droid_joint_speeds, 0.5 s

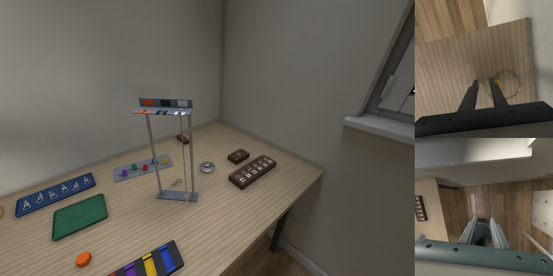R joints 155 47 -131 72 -56 114 -121, 516 -478 493, 0 0 -100, -68 -73 0, 37. L joints 51 115 -86 77 115 -64 103, 159 876 32, 0 0 -100, 55 83 0, 33. Torso joints 562. Base. Camera 136 35 563, 80 32 -50, 37 -93 0

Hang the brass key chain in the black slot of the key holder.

[0.00, 0.00, 0.00, 0.00, 0.00, 0.00, 0.00, 0.71, 0.01, -0.02, -0.05, 0.00, 0.01, 0.05, 0.00, 0.74, 0.000, 0.000, 0.000, 0.000]
